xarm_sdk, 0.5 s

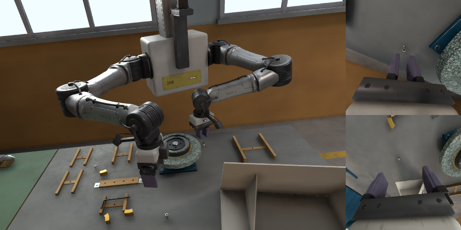R 600 -299 179, 0 0 -100, -88 47 0, 83. L 341 -19 58, 0 1 -100, 10 -100 -1, 20. Base. Camera 1073 -371 627, -83 26 -49, 34 94 -9
right.set_servo_cartesian([599.7, -299.4, 179.5, -179.9, -0.1, -118.2])
right.set_gripper_position(750)
left.set_servo_cartesian([341.1, -19.5, 57.9, -179.7, -0.1, 5.5])
left.set_gripper_position(183)
base.move(0.0, 0.0, 0.0)

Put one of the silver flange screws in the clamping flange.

right.set_servo_cartesian([599.8, -299.2, 179.4, -179.9, -0.1, -118.2])
left.set_servo_cartesian([342.9, -19.0, 30.0, -179.7, 0.0, 5.5])
base.move(0.1, 0.0, 0.0)
